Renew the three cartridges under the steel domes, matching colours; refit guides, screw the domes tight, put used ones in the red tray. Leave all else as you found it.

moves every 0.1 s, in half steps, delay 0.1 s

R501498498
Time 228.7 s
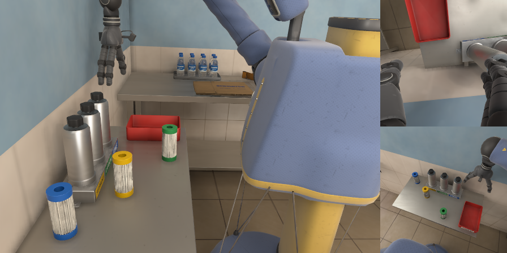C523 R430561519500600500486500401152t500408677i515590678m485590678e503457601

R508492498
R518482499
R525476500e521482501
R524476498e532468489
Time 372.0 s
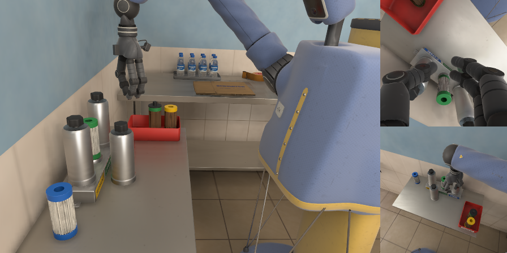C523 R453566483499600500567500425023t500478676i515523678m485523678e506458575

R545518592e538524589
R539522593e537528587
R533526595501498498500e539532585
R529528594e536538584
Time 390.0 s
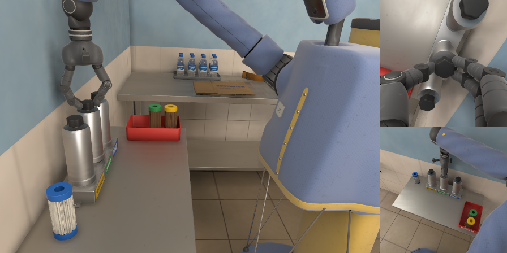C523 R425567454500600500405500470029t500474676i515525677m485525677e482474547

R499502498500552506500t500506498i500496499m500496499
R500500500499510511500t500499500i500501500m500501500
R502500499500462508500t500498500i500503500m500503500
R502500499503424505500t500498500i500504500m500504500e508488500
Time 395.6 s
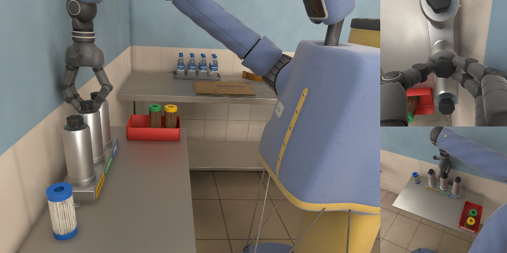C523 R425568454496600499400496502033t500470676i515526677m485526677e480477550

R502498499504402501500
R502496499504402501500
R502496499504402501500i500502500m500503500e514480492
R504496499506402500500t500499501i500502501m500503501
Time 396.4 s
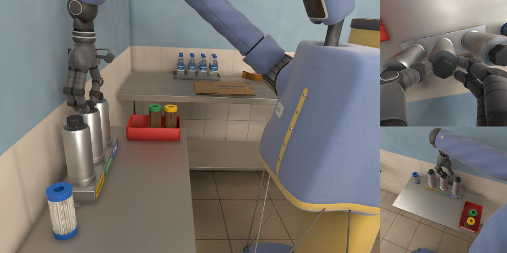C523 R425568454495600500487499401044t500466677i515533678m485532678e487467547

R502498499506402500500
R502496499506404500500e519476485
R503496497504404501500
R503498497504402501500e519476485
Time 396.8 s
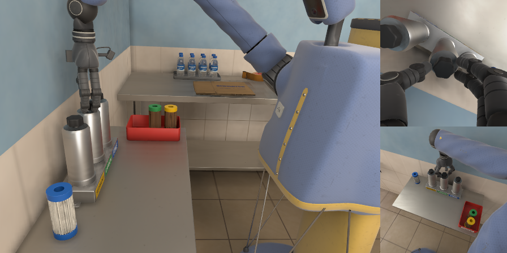C523 R425568454495600500557503418045t500465677i515533678m485533678e492461544

R501498498504400501500
R501498498504398501500e522476480
R502496499506398500500
R504496499506398500500
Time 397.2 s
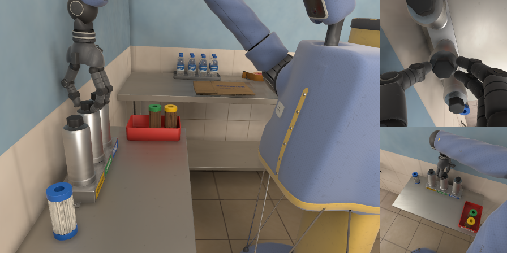C523 R425568454495600499598505480045t500465677i515533678m485533678e497455540

R501496498504398501500e523476477
R501498498504406499500t500504500i500496500m500496500
R501496498503440495500t500512500i500489500m500489500
R502498499502480491500t500507498i500495499m500495499e483512492
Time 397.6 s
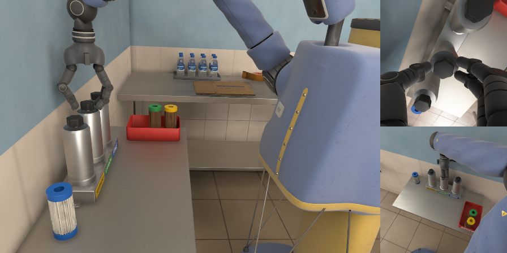C523 R425568454495600500585504553044t500466677i515532678m485533678e503449535

R500498500500498492500t500516495i500488497m500489497
R502500499t500525489i500483493m500484494
Rt500527489i500481493m500482494
Rt500528489i500480493m500480493
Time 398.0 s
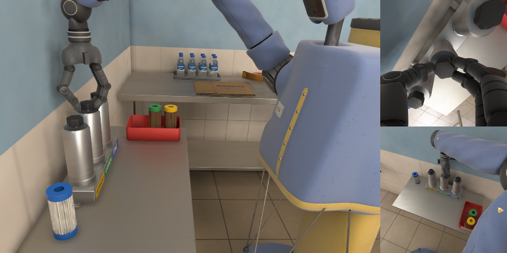C523 R424568454500600500579500561031t500472676i515525677m485526677e501450534

R506496498501508502500t500527489
R506496498501544502500e476526519
R504496499500582500500m500481494
R504498499499600498500
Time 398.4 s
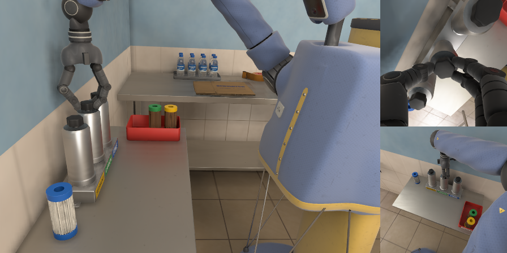C523 R425568454499600500587501550030t500472676i515524677m485525677e499452536

R506496498500606500500e468534519
R506496498500606500500
R506498498502604499500
R506498498502602499500e473532509
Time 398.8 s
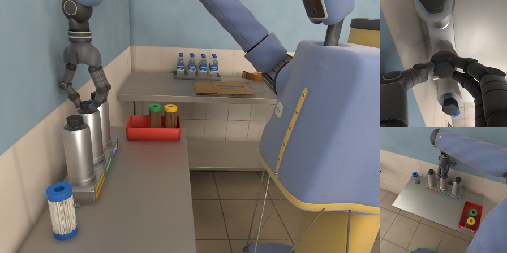C523 R424568454500600499594500467030t500472676i515524677m485525677e491461542

R505496497500602500500
R505496497500600500500
R503498497500600500500e477528506
R503496497502600499500
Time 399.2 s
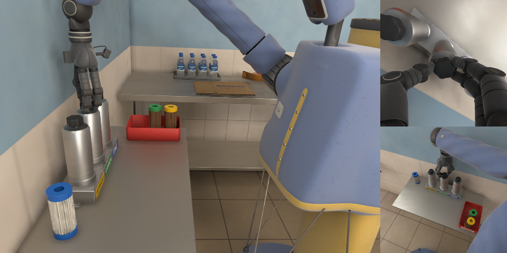C523 R425568454500600499554500416029t500472676i515524677m485525677e488466545

R503496497502600499500
R503498497500598500500e477530508
R503496497500598500500
R503496497500596500500
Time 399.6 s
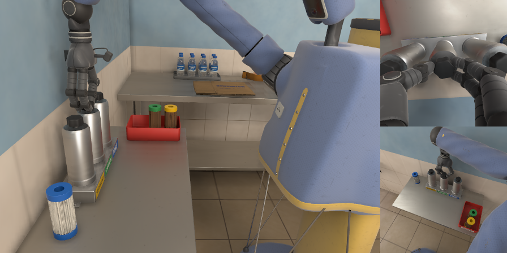C523 R425568454500600500483500402029t500472676i515524677m485525677e484471546

R503498497500590500500e484522502
R503498497500586500500e495506495
R501496498502586499500
R501498498500586500500e495506497
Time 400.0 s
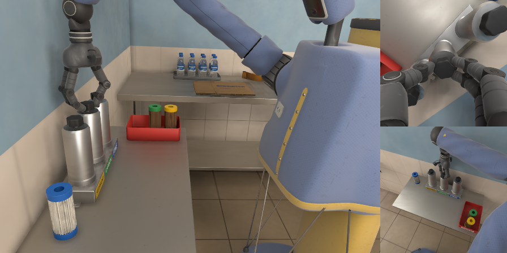C523 R425568454500600500424500435029t500472676i515524677m485525677e481474548

R501498498500586500500e505492495
R501498498500586500500
R501498498501570502500t500515495i500489497m500489497
R502496499500534506500t500501500i500499500m500499500e484530517
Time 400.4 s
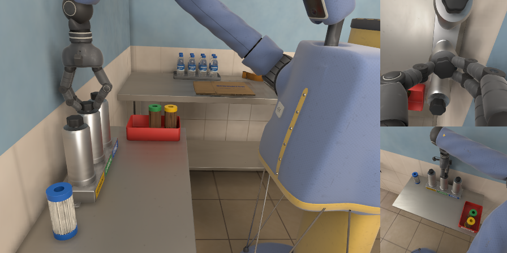C523 R425568454500600500400500495029t500473676i515524677m485525677e481475547

R502496499501490510500t500499500i500501500m500501500
R502498499502444508500t500498500i500502500m500502500e506492507
R502498499503412503500t500497500i500504500m500504500
R503498497504400501500t500497500i500504500m500504500e511482495
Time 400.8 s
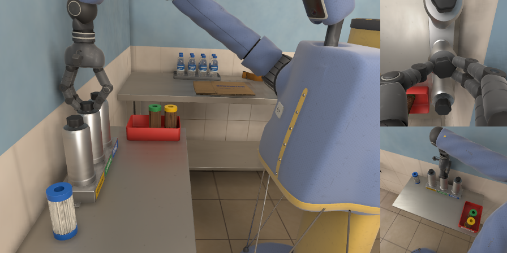C523 R425568454495600500402495483035t500469676i515527677m485527677e481475550

R501498498506402500500
R503496497506402500500i500503500m500503500e514478490
R502496499504402501500i500503500m500503500
R502496499504402501500t500499500e515480494
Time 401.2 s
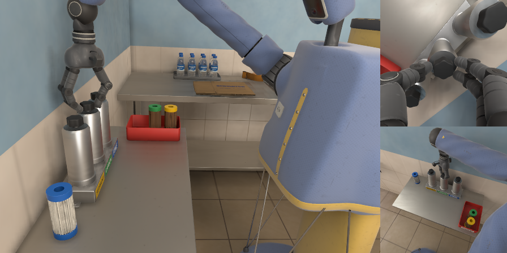C523 R425568453495600500433496426041t500467676i515530677m485530677e484471548

R502498499504402499500i500502500m500502500
R503496497506402500500e515478488
R501498498506402500500
R503496497504402501500e519476487
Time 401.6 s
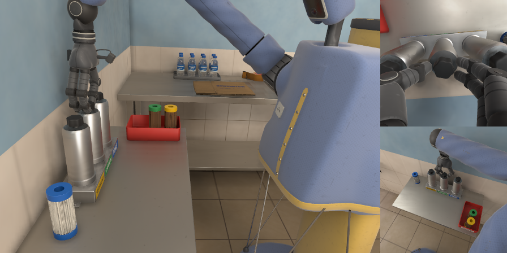C523 R425568454495600500500500400044t500466676i515533678m485533678e488466547

R502498499504404501500
R502496499504402501500
R503496497504402501500e518476483
R501498498506402500500
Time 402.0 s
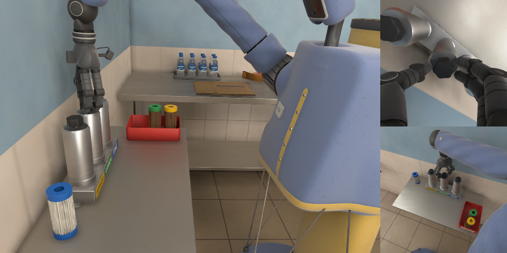C523 R425568454495600499568503427045t500466676i515533678m485533678e492461544

R503496497506400500500e521472478
R502498499504398501500
R502496499504398501500e524474481
R502498499504398501500
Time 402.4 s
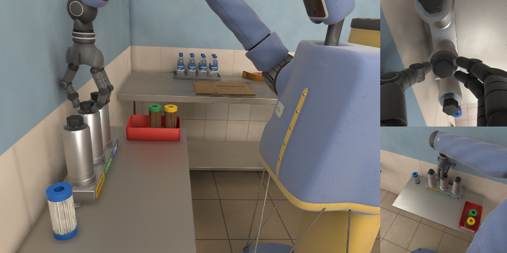C523 R425568454495600500600505494045t500466676i515533678m485533678e497454540

R503496497504398501500t500501500i500499500m500499500
R503498497503428497500t500509500i500491500m500491500
R501496498502470491500t500511500i500489500m500489500
R500498500500494492500t500501500i500500501m500500501e483514492
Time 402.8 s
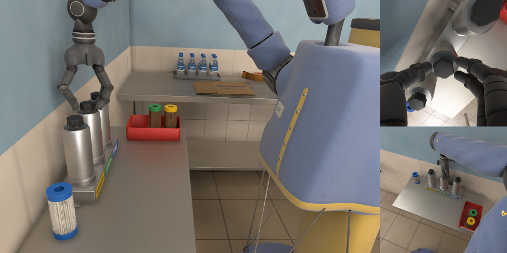C523 R425568453497600500580503560037t500469676i515529678m485529678e502449534

Rt500506498i500498499m500498499
Rt500516494i500489496m500490496
Rt500527489i500481493m500481493
R504496499500502500500i500484494m500483494
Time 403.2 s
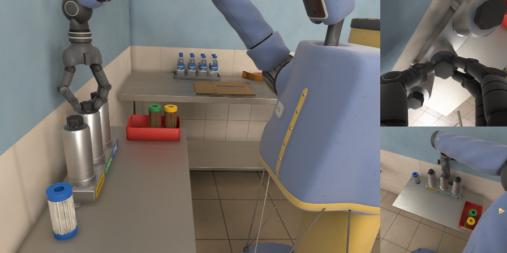C523 R424568454500600500579501561031t500472676i515525677m485526677e501450534

R504496499500532500500t500528489i500481494m500481494e476524512
R506496498502574499500
R504496499500598500500
R506496498500604500500
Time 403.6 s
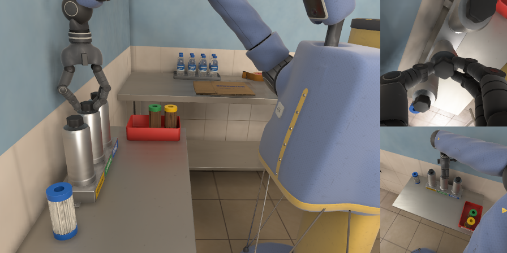C523 R424568454500600500592500539030t500472676i515524677m485525677e498454537

R506496498500606500500e467534517
R503496497500606500500
R505496497500604500500
R504496499500600500500e473532509
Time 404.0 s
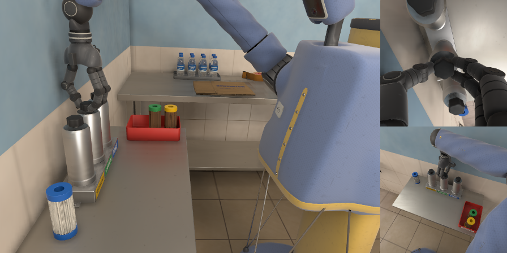C523 R424568454500600500593500463030t500472676i515524677m485525677e491461542

R503496497502600499500
R505496497500600500500e477530506
R503496497500600500500
R503498497500600500500
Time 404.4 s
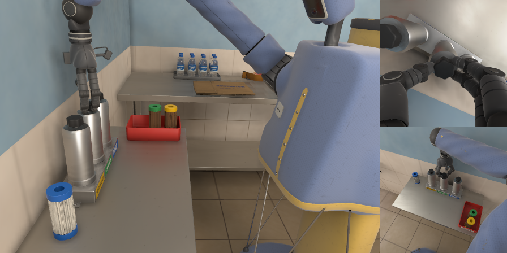C523 R425568454500600500543500410030t500472676i515524677m485525677e487467545

R503498497500600500500e479528506
R503496497500598500500
R503496497500596500500
R501496498500592500500e482524503
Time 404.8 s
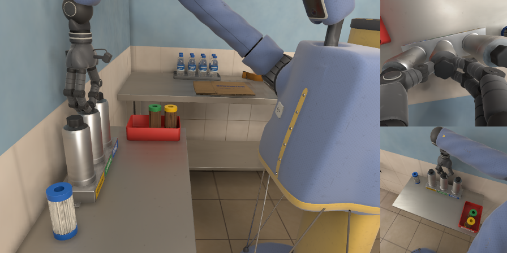C523 R425569454500600500470500405030t500472676i515524677m485525677e483472547

R501496498502588499500e491510496
R501498498502586499500e495506495
R501498498500586500500e494510500
R501496498500586500500e503496497
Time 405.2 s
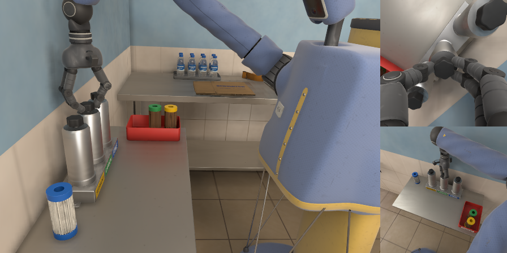C523 R425569454500600500417500444030t500472676i515524677m485525677e481475547

R501496498500586500500e501496496
R501498498501576502500t500520493i500487496m500486496
R502496499500546506500t500506498i500496499m500496499e483530515
R502496499501506510500t500499500i500501500m500501500
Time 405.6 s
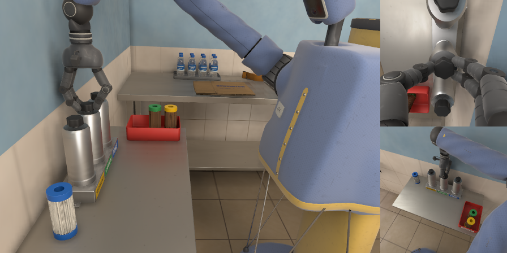C523 R425569454500600500400500503030t500472676i515524677m485525677e481475548

R502498499502456508500t500498500i500502500m500502500
R502498499503418503500t500497500i500503500m500503500
R502498499504404501500t500496500i500505500m500505500e512482497
R501496498504402501500t500495500i500506500m500505500
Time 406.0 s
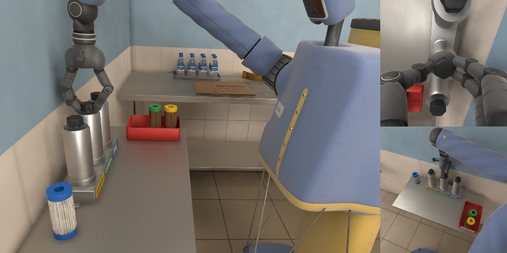C523 R425569454495600500402495479036t500469676i515527678m485527678e481476550

R503496497506402500500m500505500e512480491
R504498499506402500500t500499500
R502496499504402501500e514478492
R502498499504402501500
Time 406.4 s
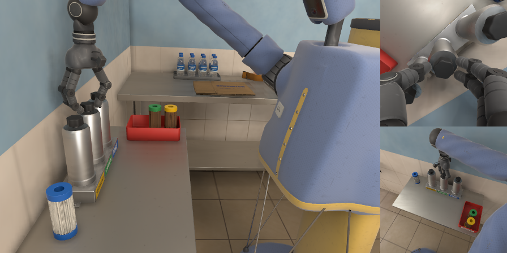C523 R425569454495600500443497418046t500464676i515533678m485533678e484471548

R501496498504402501500e516478490
R501498498506402500500
R503496497506402500500
R503496497504404501500e517478487
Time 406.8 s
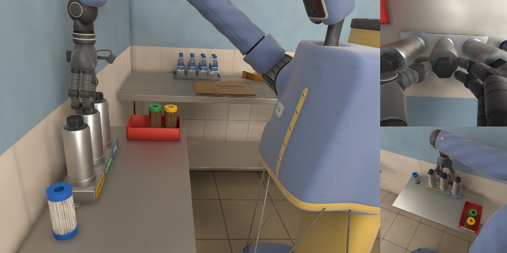C523 R425569454495600500523501403046t500465676i515533678m485533678e489464545

R502498499504404501500
R502496499504402501500e519476485
R504498499506402500500
R503496497506400500500e522474480
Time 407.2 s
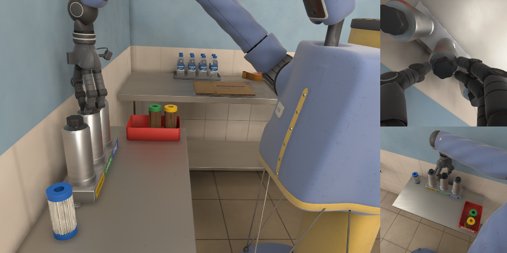C523 R425569454495600499577504436046t500465676i515533678m485533678e493460543

R501498498504398501500
R501496498504398501500e524474479
R502498499506398500500
R503496497506398500500
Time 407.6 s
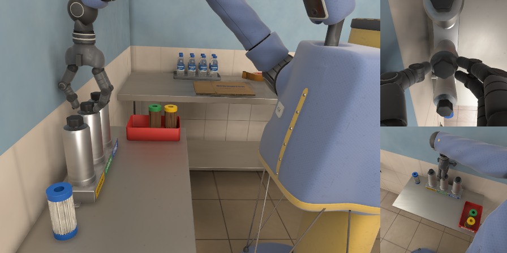C523 R425569454495600500600505507046t500465676i515533678m485533678e498453539

R502498499503416497500t500507500i500493500m500493500
R502498499500458492500t500511500i500489500m500489500
R500498500500490492500t500511500m500489500
Rt500504498i500498499m500498499e484512496
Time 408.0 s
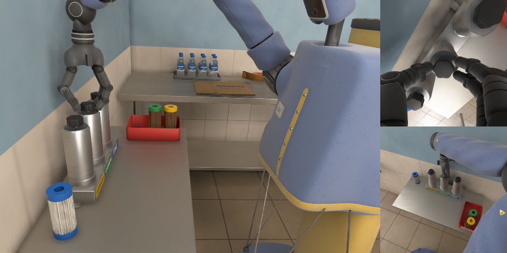C523 R425569454498600500580502560036t500469676i515528678m485528678e502450535

R504498499t500513495i500492497m500493497
Rt500523490i500484493m500484493
Rt500526489i500482493m500483493
R504496499500520500500t500528489i500480493m500480493e481518507
